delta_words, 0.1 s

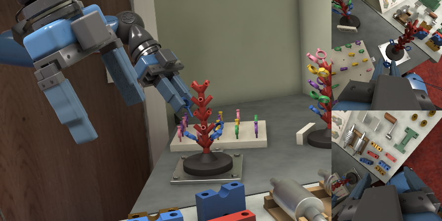R -84 137 581, 34 94 -1, -51 18 -84, 94. L 12 234 1001, 47 71 -52, -70 -5 -71, 22. Base. Camera 350, -3 24 97, 99 11 0

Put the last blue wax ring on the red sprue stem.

R right 0 L left 5 down 4 near 34 tipnear 4 cw 7 tipright 7 close 1 B500500500
